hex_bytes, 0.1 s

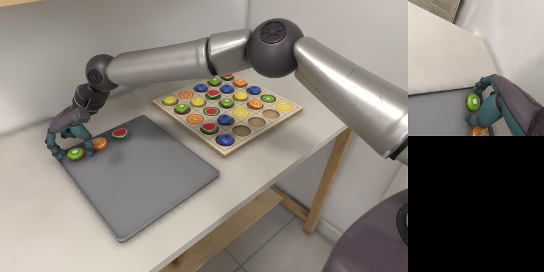R -322 484 540, 0 100 0, -100 0 -4, 56, tips 15 11 125, 24 81 126, 7 82 126, -10 40 66, -21 39 59. Camera 1256, 0 62 78, 100 0 0

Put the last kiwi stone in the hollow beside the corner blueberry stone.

8008008008008008006A3800800800800800800800800800800800800800800800
